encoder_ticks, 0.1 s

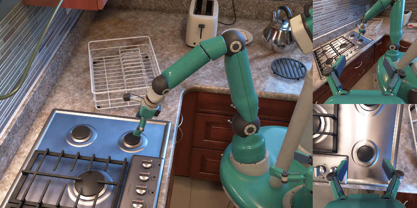R joints 27 -3 119 -37 35 -147, 393 -462 1014, 32 -25 -91, -62 -78 0, 90. L joints 2 -17 109 50 87 79, 296 107 1291, 5 -94 -35, -99 0 -15, 96. Torso joints 524. Camera 927 400 2058, -43 -60 -68, -81 59 0
2354,2014,3400,1630,2449,376,90,2067,1856,3293,2614,3032,2943,96,524

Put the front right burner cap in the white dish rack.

2376,2060,3404,1596,2398,404,90,2068,1856,3293,2614,3032,2943,96,524
